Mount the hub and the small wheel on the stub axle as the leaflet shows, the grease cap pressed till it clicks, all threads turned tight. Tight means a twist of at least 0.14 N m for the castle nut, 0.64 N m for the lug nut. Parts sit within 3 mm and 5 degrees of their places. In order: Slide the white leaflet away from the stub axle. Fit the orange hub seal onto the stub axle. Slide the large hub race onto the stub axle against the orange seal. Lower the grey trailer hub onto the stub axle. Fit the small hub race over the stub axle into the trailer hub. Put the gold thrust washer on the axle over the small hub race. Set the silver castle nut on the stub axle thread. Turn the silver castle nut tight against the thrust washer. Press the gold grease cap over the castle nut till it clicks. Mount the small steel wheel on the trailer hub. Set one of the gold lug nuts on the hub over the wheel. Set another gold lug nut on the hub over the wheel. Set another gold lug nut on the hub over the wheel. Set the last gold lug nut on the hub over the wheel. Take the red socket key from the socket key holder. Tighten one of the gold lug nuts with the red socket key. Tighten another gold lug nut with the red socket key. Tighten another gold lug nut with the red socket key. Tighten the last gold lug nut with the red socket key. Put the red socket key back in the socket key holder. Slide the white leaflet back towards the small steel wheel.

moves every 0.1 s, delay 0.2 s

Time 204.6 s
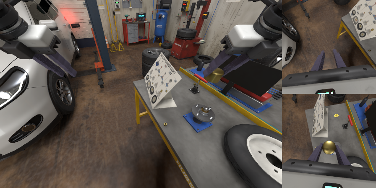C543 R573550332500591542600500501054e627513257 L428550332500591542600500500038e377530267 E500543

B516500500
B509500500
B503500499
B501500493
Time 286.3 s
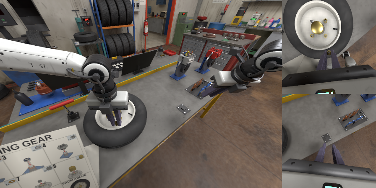C543 R585584337500591542600500500027e633530251 L471597309500600499600500503016e403510285 E500543

L479501549501489501500e502507504
L479501548501488501500e506507506
L481501545501489500500e507507507
L484504540501491500500
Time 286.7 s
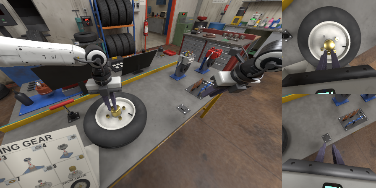C543 R585584337500591542600500500027e633530251 L463597328500600499599500517016e402513286 E500543

L490516524501495500500
L497527508
L500525501
L501517500
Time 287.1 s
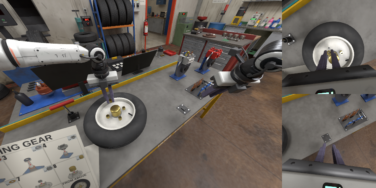C543 R585584337500591542600500500027e633530251 L457604342500600499596500528016e405519290 E500543

L501508499500499500500
hold
L500500500
hold
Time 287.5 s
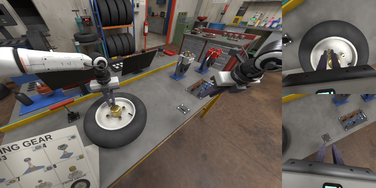C543 R585584337500591542600500500027e633530251 L457609342500600500596500528016e406521291 E500543

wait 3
L500501500
L501503500
L501505500
L500506500
L500506500
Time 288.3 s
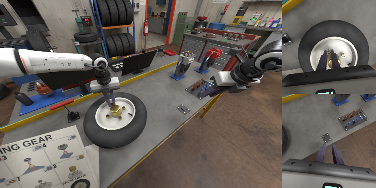C543 R585584337500591542600500500027e633530251 L457610342500600499596500528016e406522291 E500543

L500506500
L500505500
L500506501
L500506501
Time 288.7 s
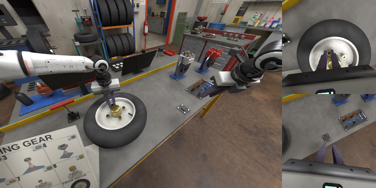C543 R585584337500591542600500500027e633530252 L457612342500600499596500528016e406523291 E500543

L501505501
hold
hold
L500500501500500500500
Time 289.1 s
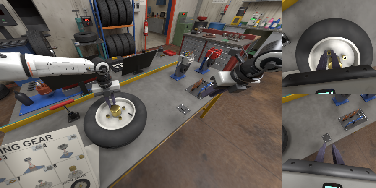C543 R585584337500591542600500500027e633530252 L457614342500600499596500528016e406524292 E500543

hold
hold
hold
L500500500
hold
hold
hold
hold
L500500500500500500511
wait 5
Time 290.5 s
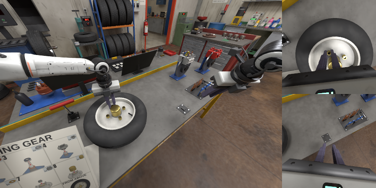C543 R585584337500591542600500500027e633530251 L457614341500600499596500528028e406524292 E500543

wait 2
L500494501
L500486501
L498473501501500500500
L494463500501502500500
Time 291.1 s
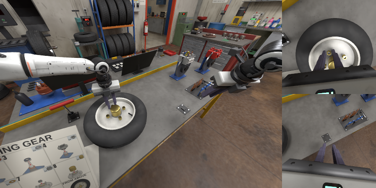C543 R585584337500591542600500500027e633530251 L457612342500600499596500528027e406523291 E500543

L484469499500508500500
L474482499499515500523
L467490500500518500500
L464493500500518500500
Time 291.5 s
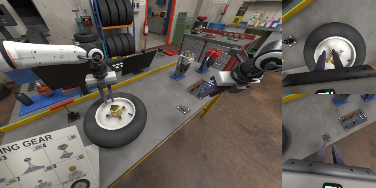C543 R585584337500591542600500500027e633530252 L454600342500600500597500523027e403518288 E500543

L463494500500519500500
L463494501500519500500
L463494500500519501500
L463494500500519501500e485500486
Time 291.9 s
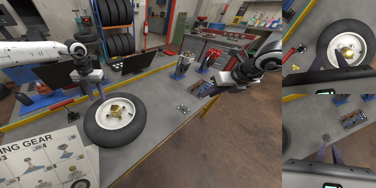C543 R585584337500591542600500500027e633530251 L436596341501600500600499491050e391519280 E500543

L463495500500519500500e486500486
L463495500500518500500
L463494500500518500500
L464494500500519500500
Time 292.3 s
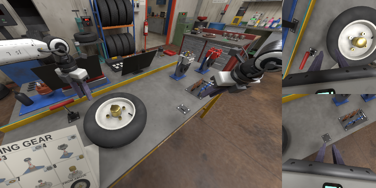C543 R585584337500591542600500500027e633530251 L422594342500600500594500466050e386520275 E500543

L463495500500519501500
L463495500500519501500
L463494500500519500500
L464494499500519500500
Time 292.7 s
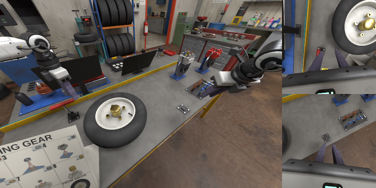C543 R585584337500591542600500500027e633530251 L403591341500600500579500438050e380522269 E500543

L466497499500519501500
L471502500500517501500
L479513501500511500500
L487522501500505500500
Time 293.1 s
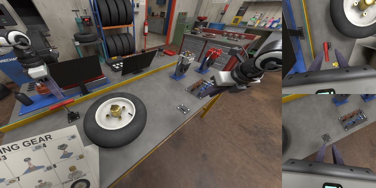C543 R585584337500591542600500500027e633530251 L390589341501600500561500421050e378523267 E500543

L494522500500502501500e499504500
L498517500
L500509500
hold
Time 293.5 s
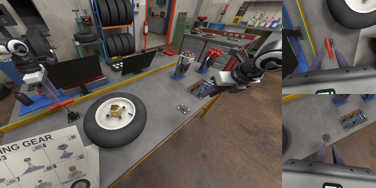C543 R585584337500591542600500500027e633530251 L383597341501600500552500414050e377526266 E500543

hold
hold
hold
L501506500500499500500
L502514500500497500500
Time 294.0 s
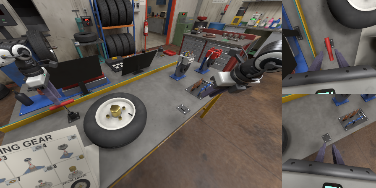C543 R585584337500591542600500500027e633530251 L383599341500600500552500414050e377526266 E500543

L501521499500496500500
L501524500500496500500
L501521500500496500500
L502516500500497500500
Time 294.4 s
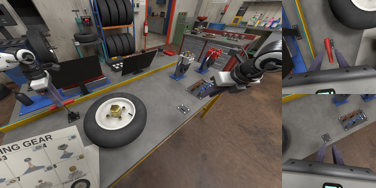C543 R585584337500591542600500500027e633530251 L383605341500600500555500416050e377528267 E500543

L501509500
L500502500
hold
hold
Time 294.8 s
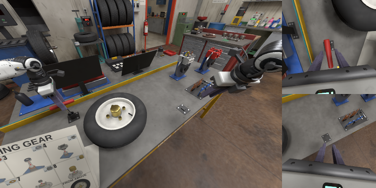C543 R585584337500591542600500500027e633530251 L384612341500600500558500419050e377531268 E500543

hold
L500500500500500500460
L500500500500500500460
L500500500500500500460
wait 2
L500500500500500500464
hold
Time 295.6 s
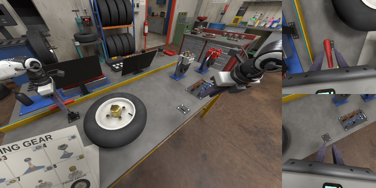C543 R585584337500591542600500500027e633530251 L384612341500600500558500419025e377531267 E500543

hold
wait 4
R494502500499499502540 L500493500
R486505500498499504540 L500485500
R474510500496497507540 L500470500
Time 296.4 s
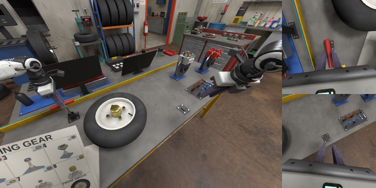C543 R585585337499591542600501501027e633530252 L384611341500600500558500419021e377530267 E500543

R463514500494496510540 L501457500500499500500
R455516500493495512540 L505450499500497500500
R451518500492495513540 L512451497500495500500e503480498
R449518500492495514540 L528464494500493500500e503482498
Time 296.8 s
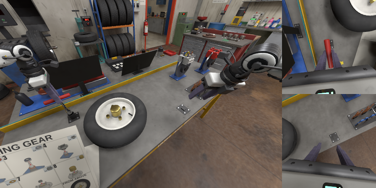C543 R572589337487593535599512505067e631530256 L384597341500600500559500419021e377527266 E500543

R448518500492494515540 L544479490499491500500
R448517500492494515540e485507523 L552488488499490500500
R449517500492495514519 L553491487500489499500
R449517500492495514500 L552490487500489499500
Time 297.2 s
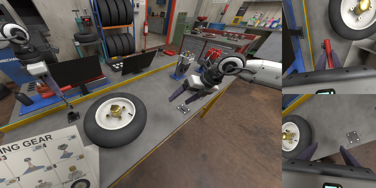C543 R546598337462590519592537510107e623533270 L402582337499600500570500428021e378519266 E500543

R449517499492494514500 L552488488500490499500
R450516500492494514500 L553486488500490499500e514485511
R450516499491495513500 L552485488500489500500
R452516499492495513500 L551484488499489500500
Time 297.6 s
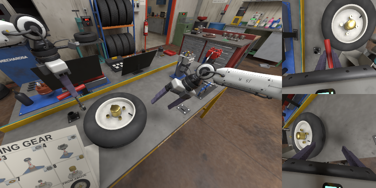C543 R523606337443582503581557512116e614542281 L425577331500600500580500440021e383514269 E500543

R457517499493496512500 L550483487499489499500
R465518498496497508500 L549483488500489499500
R471519498499499503500 L544487489500490499500
R475521497 L527505494500494499500e513493508
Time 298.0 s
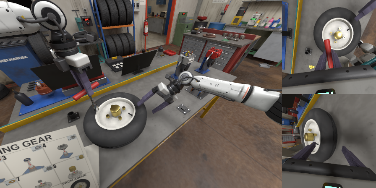C543 R504613336430571490570571510116e601553288 L447570326500600500589500455021e392507275 E500543

R478522497 L510522498
R483518498 L501525500500499500500
R489511499 L499518500
R496505499 L500509500
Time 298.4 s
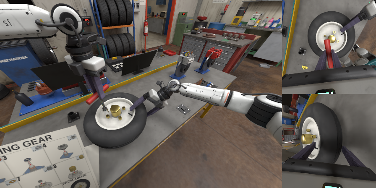C543 R495622335430571490570571510116e596557291 L455576324500600500592500460021e395507278 E500543

hold
R500500500
hold
R500500500500500500460
R500500500500500500460
R500500500500500500460
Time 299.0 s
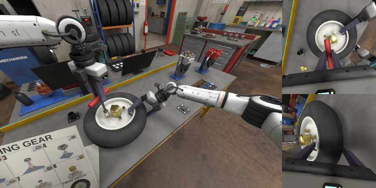C543 R493624335430571491570571510116e594558291 L454579324500600500592500460021e395509279 E500543

hold
R500499500500500500460
R499498500500500500460
R499498500500500501490
R499498500500500501490
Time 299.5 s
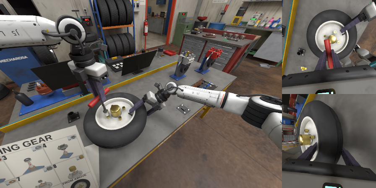C543 R494624335430571491570570510094e593558291 L454579324500600500592500460021e395509279 E500543

R499498500500500501490
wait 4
L500503499
R499499500 L500507499500501500500
L500508500
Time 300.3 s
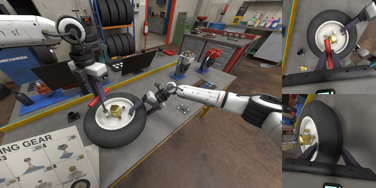C543 R494624335431571491571570510094e593558291 L454579324500600500592500460021e395509279 E500543

L500507500
L500504500
hold
hold
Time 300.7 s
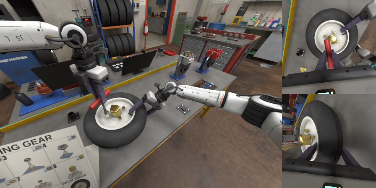C543 R494624335431571491571570510094e593558291 L454582324500600500591500459021e395510279 E500543

L500504500
L500508500
L500509500
L500508500500500500519
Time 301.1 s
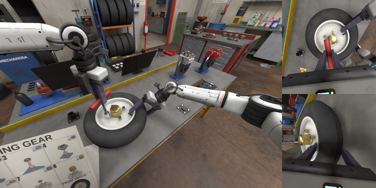C543 R493624335431571491571570510094e593558291 L454584324500600500591500460021e394510280 E500543

hold
L500501499
hold
L501500503
